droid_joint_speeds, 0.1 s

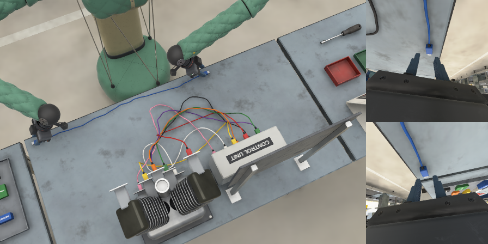R joints 107 76 -124 119 -120 97 -45, 611 -586 925, 0 -57 -82, 100 0 0, 30. L joints 101 40 -118 128 73 -102 163, 602 222 929, 14 56 -82, -97 25 0, 36. Torso joints 678. Base. Camera 1294 -198 2401, -31 15 -94, 41 91 1

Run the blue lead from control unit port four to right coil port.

[0.10, 0.04, 0.05, 0.04, 0.06, 0.10, -0.07, 0.73, 0.12, 0.02, 0.04, 0.04, 0.12, -0.04, -0.04, 0.67, -0.076, 0.000, 0.000, 0.00]
